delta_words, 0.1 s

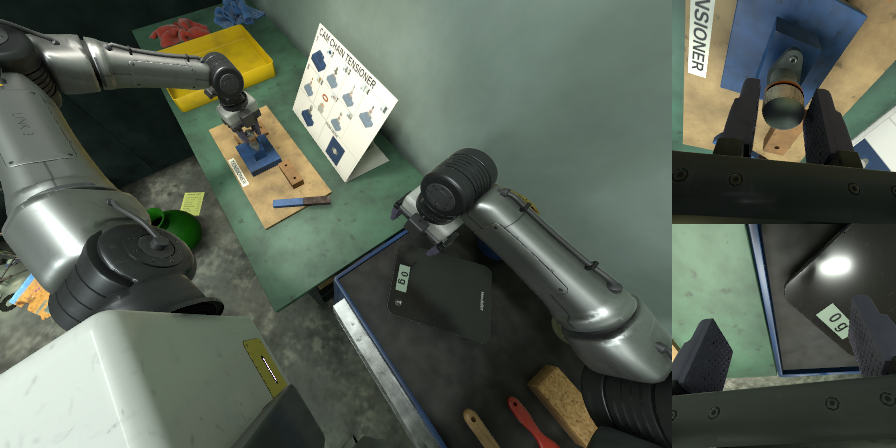R 170 438 179, 0 100 0, 63 0 -78, 94. L -265 515 529, 0 100 0, 70 0 71, 37. Base. Camera 638, 0 92 40, 100 0 0

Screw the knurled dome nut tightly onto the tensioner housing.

L right 0 tipaway 0 close 13 B500500500
